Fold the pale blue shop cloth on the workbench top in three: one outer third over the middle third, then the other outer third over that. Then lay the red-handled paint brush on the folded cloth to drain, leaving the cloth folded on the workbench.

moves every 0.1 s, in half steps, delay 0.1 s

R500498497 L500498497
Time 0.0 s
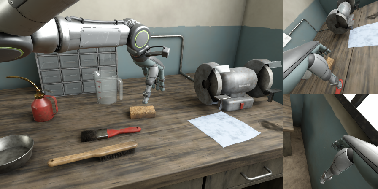C523 R744541332500600500546500589114t518487647i525624648m505625649r485625645l467623622e734524231 L507571420500600500454500411114t518513647i525376648m505376649r485375645l467377622e435507336

Lm500502500
Li498500500m500523498r500513501l500503501
Li495500500m500552482r500549492l502526508
Li494500499m502565454r502570465l507563495
Li495500499m503548449r503561437l509573462
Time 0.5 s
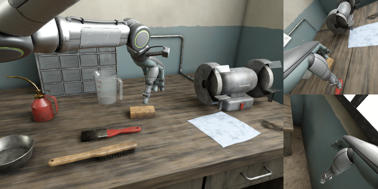C523 R744541332500600500546500589114t518487647i525624648m505625649r485625645l467623622e734524231 L507571420500600500454500411100t518513647i522376648m504414640r485407643l468392628e435507336

Lm502521463r503529444l505547445
L499498498m501505485l502514454
Lm500502492l500500483
Lm500500494r500500497l501500498
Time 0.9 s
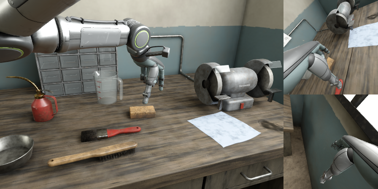C523 R744541332500600500546500589114t518487647i525624648m505625649r485625645l467623622e734524231 L507571420500600500454500411083t518513647i518376647m507448594r488452581l474454575e435507336

Ll501500498
Ll501500498
hold
Li500502501l500499498
L510502497500504500500t500497501i500510502l500499498
L529508498500508500500t500493501i500514502
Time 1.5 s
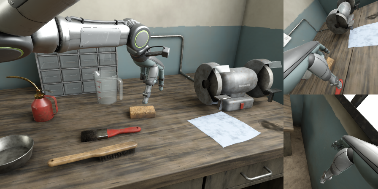C523 R744541332500600500546500589114t518487647i525624648m505625649r485625645l467623622e734524231 L507571420500600500454500411083t518513647i518377648m507448589r488452579l475454572e435508336

L559520497500518500500t500490501i500514501
L590532498500528500500t500489500i500511500
L614542500500536500500t500489500i500511499
L628548499500538500500t500489500i500511493
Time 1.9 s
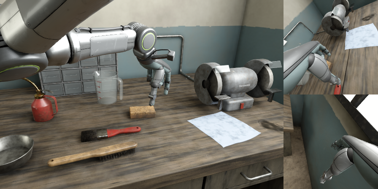C523 R744541332500600500546500589114t518487647i525624648m505625649r485625645l467623622e734524231 L515574420500600500446500416064t518503648i518393649m507448589r488452578l475453571e441518337

L633550498500540500500t500490500i500511487
L634548497502540499500t500490495i501510483
L633548498502540499500t500489488i502509487
L628548499502540499500t500490484i501509493
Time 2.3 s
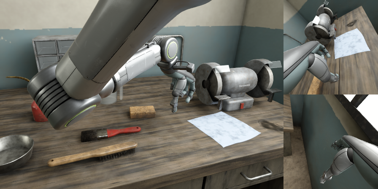C523 R744541332500600500546500589114t518487647i525624648m505625649r485625645l467623622e734524231 L537583420500600500429499430043t518490647i519408637m507448589r488452578l475453571e463541340

L616554499500536500500t501492485i501510498
L598558499500532500500t501492490i500506499
L572554497500524500500t501491495i500504499
L546544497500516500500t501492499i500501500
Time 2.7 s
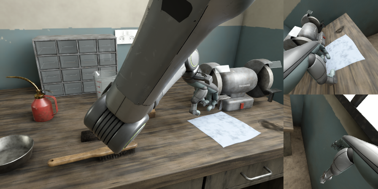C523 R745541332500600500546500589114t518487647i525624648m505625649r485625645l467623622e734524231 L559594420499600500414500449024t519476629i520420630m507448588r488452578l475453571e490557342

L522528498t500498502i501506498m500500498r500500499l500500499
L507514499t500501500i500501500m501500500r501500500l501500500
Lt500498499m500500501r500500501
Lt500496498i500502500m500500501r500500501
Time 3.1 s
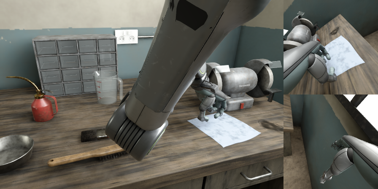C523 R745541332500600500546500589114t518487647i525624648m505625649r485625645l467623622e734524231 L564598419499600500411499454018t520472629i521423629m507448587r488452578l474453571e494559341

Lt501489496i502509496m500500497r500499497l500500497
Lt501499500i500499500m499500500r500500499l499500500
Lt500500501m500500501r500500501l500500501
Lt500503502l500500502
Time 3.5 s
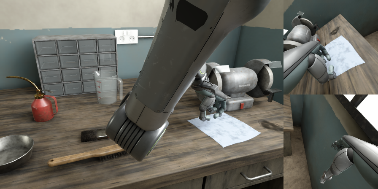C523 R745541332500600500546500589114t518487647i525624648m505625649r485625645l467623622e734524231 L564599420499600500412499453009t520464626i522427627m507448586r488452577l475453569e494559341

L496498498r500500501
hold
hold
hold
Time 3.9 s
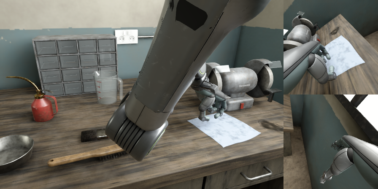C523 R745541332500600500546500589114t518487647i525624648m505625649r485625645l467623622e734524231 L564598420499600500412499453015t520467628i521421629m507448588r488452579l474453571e494558341

hold
L499504498
L499508498
L499512498
L500512500502502499500
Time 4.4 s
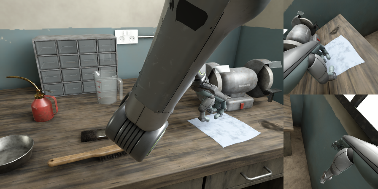C523 R745541332500600500546500589114t518487647i525624648m505625649r485625645l467623622e734524231 L564599419499600500412499453015t520467628i521421629m507448588r488452579l474453571e494559341

L500512500
L500512500
L500514500499500498500
L500514500
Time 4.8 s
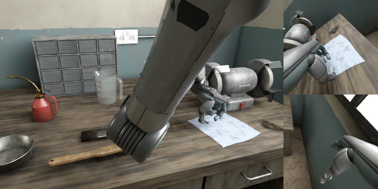C523 R745541332500600500546500589114t518487647i525624648m505625649r485625645l467623622e734524231 L564602420500600500411500454015t520467628i521421629m507448588r488452579l474453571e495559340

L502514499
L502512499
L502512499
L499514498
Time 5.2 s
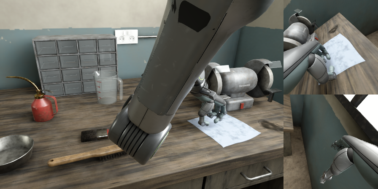C523 R745541332500600500546500589114t518487647i525624648m505625649r485625645l467623622e734524231 L564604420500600500411500454015t520467628i521421629m507448588r488452579l474453571e496560340

L499512498
L497510500
L497508500
L497506500
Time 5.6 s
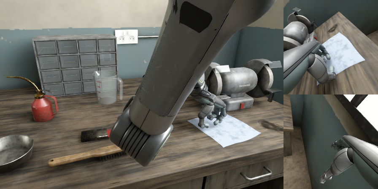C523 R745541332500600500546500589114t518487647i525624648m505625649r485625645l467623622e734524231 L564606420500600500411500454015t520467628i521421629m507448588r488452579l474453571e496560339

L499506498
L499506498
L499506498
L499506498
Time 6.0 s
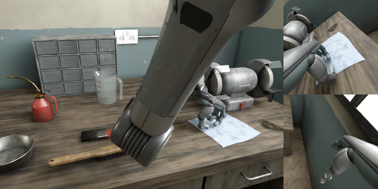C523 R745541332500600500546500589114t518487647i525624648m505625649r485625645l467623622e734524231 L564608420500600500411500454015t520467628i521421629m507448588r488452579l474453571e497560339

L499506498
L499506498
L497506500
L497506500
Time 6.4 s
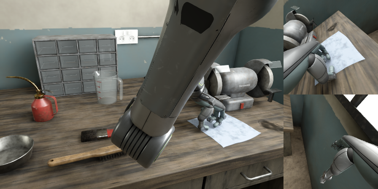C523 R745541332500600500546500589114t518487647i525624648m505625649r485625645l467623622e734524231 L564609420500600500411500454015t520467628i521421629m507448588r488452579l474453571e497561339

L499506498
L499506498
L499508498
L499508498
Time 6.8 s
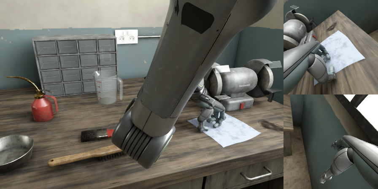C523 R745541332500600500546500589114t518487647i525624648m505625649r485625645l467623622e734524231 L564610420500600500411500454014t520467628i521421629m507448588r488452579l474453571e497561339

L499498498i500500501
hold
hold
hold
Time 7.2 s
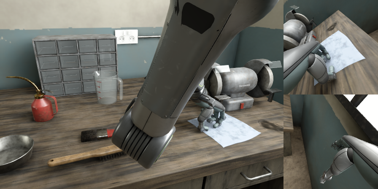C523 R745541332500600500546500589114t518487647i525624648m505625649r485625645l467623622e734524231 L564610420500600500411500454014t520467628i521421629m507448588r488452579l474453571e497561339

hold
Li499500501
hold
L493500498
L486500495i499499500
L477502493
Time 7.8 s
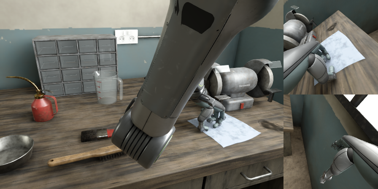C523 R745541332500600500546500589114t518487647i525624648m505625649r485625645l467623622e734524231 L564610420500600500411500454014t520467628i520421630m507448588r488452579l474453571e497561339

L469502489
L462500487
L459500486
L459500486
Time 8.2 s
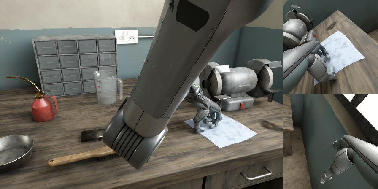C523 R745541332500600500546500589114t518487647i525624648m505625649r485625645l467623622e734524231 L559610418500600500411500454015t520467628i520421630m507448588r488452579l474453571e493560337

L459502486
L458502485
L458502485i500501500
L458500485
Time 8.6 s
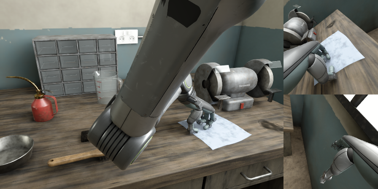C523 R745541332500600500546500589114t518487647i525624648m505625649r485625645l467623622e734524231 L553610416501600500411500454015t520467628i520421629m507448588r488452579l474453571e487558335

L459502486
L459502486
L458502485
L459500484t500501500
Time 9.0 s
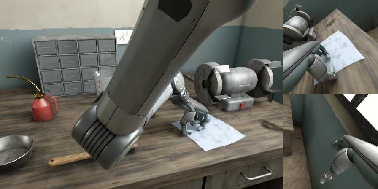C523 R745541332500600500546500589114t518487647i525624648m505625649r485625645l467623622e734524231 L546610414500600500411500454014t520467628i520421629m507448588r488452579l474453571e480556332

L458502485
L459502486i499500501
L459502486
L458502485
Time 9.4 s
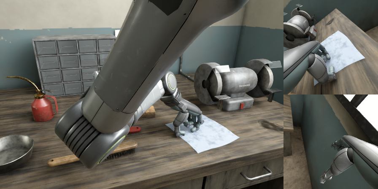C523 R745541332500600500546500589114t518487647i525624648m505625649r485625645l467623622e734524231 L539610412501600500411500454015t520467628i520421629m507448588r488452579l474453571e474553330

L459502484
L458502485501500502500
L458502485
L459502486
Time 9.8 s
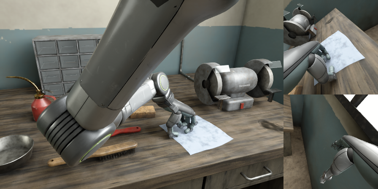C523 R745541332500600500546500589114t518487647i525624648m505625649r485625645l467623622e734524231 L533610409500600500411501454015t520467628i520421630m507448588r488452579l474453571e468550328

L462502487
L469502489
L475502491
hold
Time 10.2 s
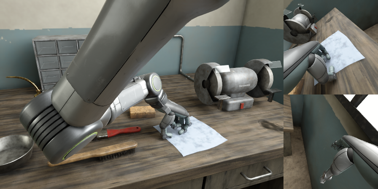C523 R744541332500600500546500589114t518487647i525624648m505625649r485625645l467623622e734524231 L527610407500600501411500454015t520467628i520421630m507448588r488452579l474453571e462546325

hold
hold
hold
L499490498
L499482496
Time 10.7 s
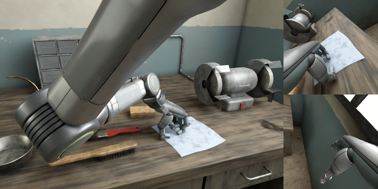C523 R745541332500600500546500589114t518487647i525624648m505625649r485625645l467623622e734524231 L526610407500600500411500454015t520467628i520421630m507448588r488452579l474453571e461545325

L501466484
L503454465i500500499
L507452434498500501500
L510460406
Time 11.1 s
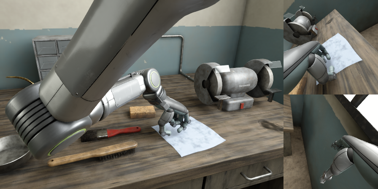C523 R744541332500600500546500589114t518487647i525624648m505625649r485625645l467623622e734524231 L526604404500600501411500454015t520468628i520421630m507448588r488452579l474453571e458543324

L512476395
L511490397
L509502420
L505506445
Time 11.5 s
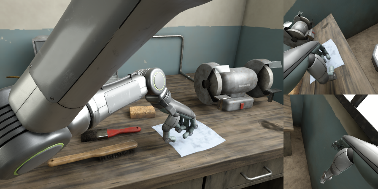C523 R744541332500600500546500589114t518487647i525624648m505625649r485625645l467623622e734524231 L528601387499600500411499454015t520468628i520421629m507448588r488452579l474453571e454541312

L502506470
L500504487499500498500
hold
hold
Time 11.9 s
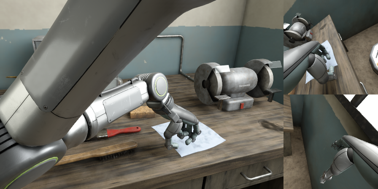C523 R745541332500600500546500589114t518487647i525624648m505625649r485625645l467623622e734524232 L529602382500600500411500454015t520468628i520421629m507448588r488452579l474453571e454542306

hold
L500512500
L503524500
L504536502502498499500
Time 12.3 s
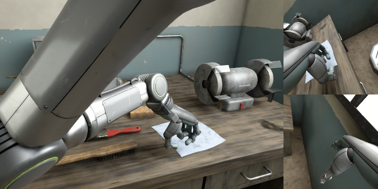C523 R744541332500600500546500589114t518487647i525624648m505625649r485625645l467623622e734524232 L528603382500600500411500454015t520468628i520421629m507448588r488452579l474453571e454542306

L504540502
L503534500
L500524500
hold
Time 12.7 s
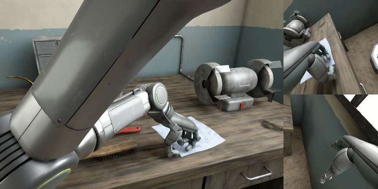C523 R744541332500600500546500589114t518487647i525624648m505625649r485625645l467623622e734524231 L529609382500600500412500453015t520468628i520421629m507448588r488452579l474453571e459546303

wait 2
L499500498
hold
L499502498t500499500i500501500
L500502500t500498500
L503502500t501493498i501506498m500500497r500500497l501500497
L506502501t500498500i500502501m500499500r499500500l501500500
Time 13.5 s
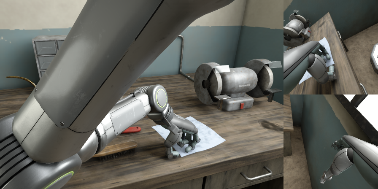C523 R745541332500600500546500589114t518487647i525624648m505625649r485625645l467623622e734524231 L529610383500600500412500453014t520467628i521421629m507448588r488452579l474453571e460547303

L507500502t500497500i500504501m500500501
L507500502i500503501m500500502r500500502l500500501
L507502502i500503501
L507502502t500498500i500504501
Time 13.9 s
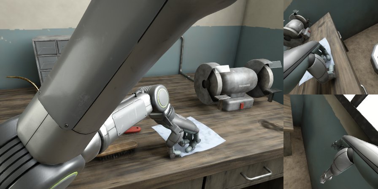C523 R744541332500600500546500589114t518487647i525624648m505625649r485625645l467623622e734524231 L530610383500600500412500453007t521463628i521427629m508448588r488452579l475453571e461548303

L507502502t500497500i500503501
L504504502i500503501
Lt500496500i500503501
Lt500496500i500503501
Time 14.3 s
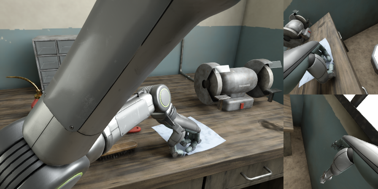C523 R745541332500600500546500589114t518487647i525624648m505625649r485625645l467623622e734524231 L532610384500600500412501453001t521460628i522433628m508448588r488452579l475453571e462549304

Li500503501
Lt500496500i500503501
Lt500495500i500499501
hold
Lt501492496i501506497m500500498r500500498l500500499
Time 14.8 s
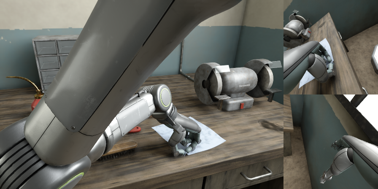C523 R745541332500600500546500589114t518487647i525624648m505625649r485625645l467623622e734524231 L532610384501600500412501453000t520457628i522435629m508448588r488452579l475453571e462549304

Lt502486492i502514493m500500496r500500496l500500497
Lt503481487i504519488l501500497
Lt503481488i503518489m500500496r500500496l501499497
Lm500500496r500500497l501499497
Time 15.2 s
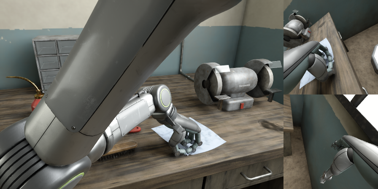C523 R745541332500600500546500589114t518487647i525624648m505625649r485625645l467623622e734524231 L532610384500600500412501453000t522453627i526437628m508448585r488452576l475453568e462549304

L499498498m500500496r500500497l501499497
L498496501m500500496r500500497l500499497
L501490502i504518489m500500496r500499497l500500497
L502480503r500499497l500500497
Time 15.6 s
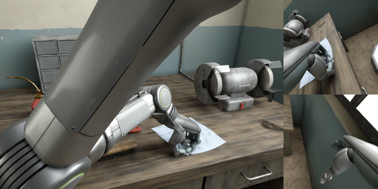C523 R745541332500600500546500589114t518487647i525624648m505625649r485625645l467623622e734524231 L532610384500600500412500453000t520453627i523437628m508448580r489452572l475452565e462549304

L508472504498500501500m500500497r500499497l500499497
L511468507t504480488m500499497
L516468508r499499498
L521470511i504519489m500499498l500499499
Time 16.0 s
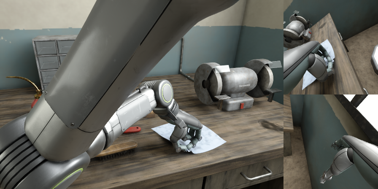C523 R744541332500600500546500589114t518487647i525624648m505625649r485625645l467623622e734524231 L533607385500600500412500453000t520453627i523437628m508448576r489451568l474451561e462548306

L527474515m500499499r499498499
L532478518t504480487i504519488r500498499
L535482519t504479486
L536488517i504519487
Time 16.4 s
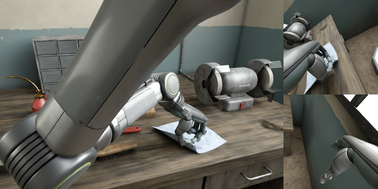C523 R744541332500600500546500589114t518487647i525624648m505625649r485625645l467623622e734524231 L537602387500600499412499453000t520453628i523438629m508447574r488450567l474450561e464550310

L538494519
L538502519
L536508520
L535512519
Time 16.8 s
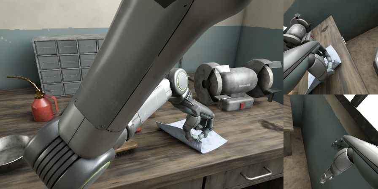C523 R745541332500600500546500589114t518487647i525624648m505625649r485625645l467623622e734524231 L544601391500600499412499453000t520453628i523438629m508446574r488449567l474450560e471554314

L534514517
L529516515
L524518512
L517522509
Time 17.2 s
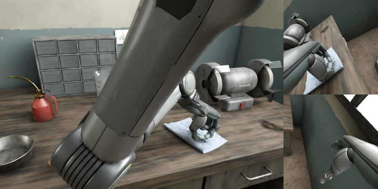C523 R745541332500600500546500589114t518487647i525624648m505625649r485625645l467623622e734524231 L550603394500600499412499453000t520453628i523438629m508446574r488449567l474450560e478558316

L512520506
L506516505
L504510502
hold
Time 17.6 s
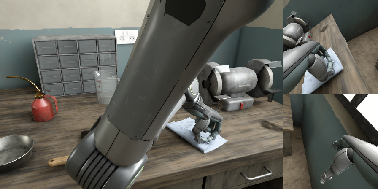C523 R745541332500600500546500589114t518487647i525624648m505625649r485625645l467623622e734524231 L553607395499600499412499453000t520453628i523438629m508446574r488449567l474450560e483560316

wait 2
Lt504479487
Lt503484490i503513491m500501503r500501502l501501502
Lt501496496i500501497m500501507r500504504l501502506
Lt501506500i499491501m500501511r500502510
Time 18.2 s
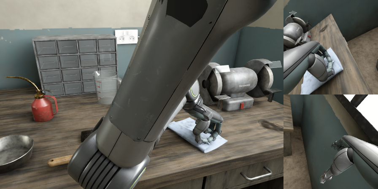C523 R745541332500600500546500589114t518487647i525624648m505625649r485625645l467623622e734524231 L553608395500600499412499453000t520453628i523438629m508447575r488449567l474450561e483561316

Lt501508500i499489501m500501506r500501506l501502508
Lt500509501i498489502m500500503r500500504l500501505
Lt500505501i499496501m499500503r500500503l500501503
Lt500501500m499500505l500500502
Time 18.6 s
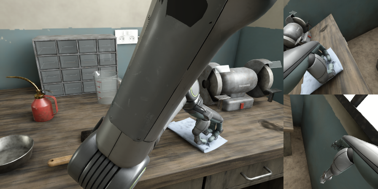C523 R745541332500600500546500589114t518487647i525624648m505625649r485625645l467623622e734524231 L553608395500600499412499453005t521460628i521427629m508448584r488452575l475453569e483561316

Lm500500503
L502500503m500500502r500500502
L506500505r500500501
L515500509
